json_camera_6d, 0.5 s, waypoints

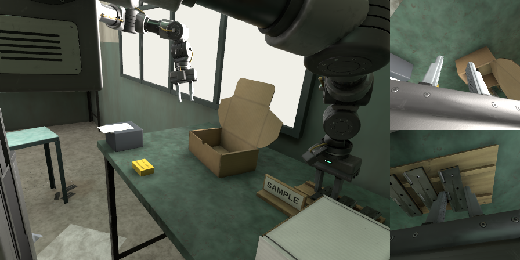R 356 166 624, 8 90 42, -59 -30 75, 33. L -42 -136 1000, 8 100 2, 96 -8 -26, 44. Base. Camera 372, 6 -94 -33
{"right": {"position": [0.356, 0.166, 0.624], "rotation": [-0.805, 0.306, -0.508, -0.588, -0.299, 0.752], "gripper": 0.033}, "left": {"position": [-0.042, -0.136, 1.000], "rotation": [0.253, -0.037, 0.967, 0.964, -0.077, -0.255], "gripper": 0.044}, "base": [0.000, 0.000, 0.000]}

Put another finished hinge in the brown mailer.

{"right": {"position": [0.349, 0.128, 0.610], "rotation": [-0.796, 0.311, -0.520, -0.600, -0.297, 0.742], "gripper": 0.001}, "left": {"position": [-0.041, -0.135, 1.000], "rotation": [0.256, -0.041, 0.966, 0.962, -0.084, -0.259], "gripper": 0.044}, "base": [0.000, 0.000, 0.001]}
